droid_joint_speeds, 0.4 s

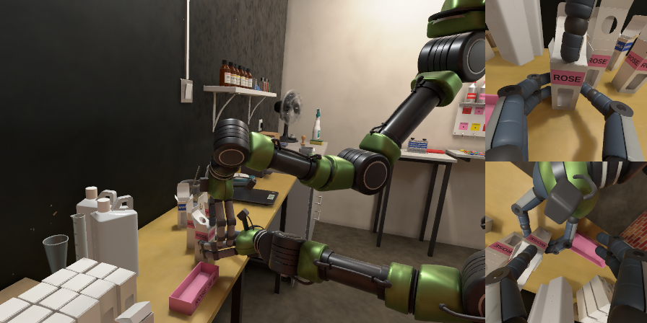R joints -38 36 72 -42 -103 -102, 587 87 111, 0 0 -100, -62 78 -1, 90, tips 0 -54 145, 12 53 147, -12 53 147. L joints -18 -4 90 72 -25 24, 629 44 49, 97 -1 -26, -1 -100 0, 36, tips 0 26 145, 12 -27 147, -12 -27 147. Torso joints 566. Base. Camera 347 675 422, 30 -93 -21, -95 -31 5

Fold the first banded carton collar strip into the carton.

[0.01, 0.02, -0.10, 0.01, 0.07, 0.05, 0.29, 0.000, 0.000, 0.000, 0.000, 0.000, 0.000, 0.000, 0.000, 0.000, 0.00, 0.00, 0.00, 0.00, 0.00, 0.00, 0.83, 0.000, 0.000, 0.000, 0.000, 0.000, 0.000, 0.000, 0.000, 0.000, 0.000, 0.000, 0.000, 0.000]
